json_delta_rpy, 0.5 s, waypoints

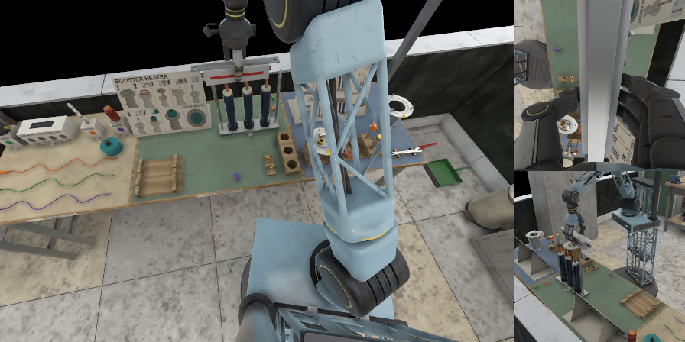R 707 376 1168, -3 5 -100, 96 28 -1, 51, tips 0 -38 176, 30 36 178, 0 36 178, -30 36 178. Camera 3 212 1687, 47 6 -88, 12 -99 0

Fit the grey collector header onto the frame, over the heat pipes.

{"arm": {"position": {"x": 61.3, "y": -21.6, "z": -30.7}, "rotation": {"roll": 0.5, "pitch": -0.2, "yaw": -0.5}, "grip": 0.23, "thumb": {"thumb_x": 0.0, "thumb_y": 17.6, "thumb_z": -4.2}, "index": {"index_x": 0.0, "index_y": -10.7, "index_z": -2.1}, "middle": {"middle_x": 0.0, "middle_y": -10.6, "middle_z": -2.0}, "ring": {"ring_x": 0.0, "ring_y": -10.6, "ring_z": -2.0}}}
